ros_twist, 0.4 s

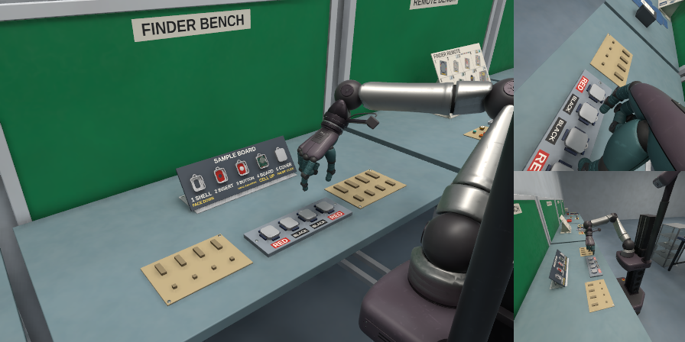R 422 16 122, 0 0 -100, 0 100 0, 45, tips 15 6 122, 15 88 123, 6 43 74, -10 40 66, -21 39 59. Base. Camera -222 682 625, 72 -53 -46, -60 -80 -1

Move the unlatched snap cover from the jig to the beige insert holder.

twist: {linear: {x: 0.016, y: 0.128, z: -0.047}, angular: {x: 0.02, y: 0.00, z: -0.02}}
gripper: {position: 0.032}
thumb: {thumb_x: 0.001, thumb_y: 0.013, thumb_z: -0.021}
index: {index_x: 0.000, index_y: -0.008, index_z: -0.010}
middle: {middle_x: 0.000, middle_y: 0.000, middle_z: 0.000}
ring: {ring_x: 0.000, ring_y: 0.000, ring_z: 0.000}
little: {little_x: 0.000, little_y: 0.000, little_z: 0.000}
cmd_vel: {linear: {x: 0.000, y: 0.000}, angular: {z: 0.000}}
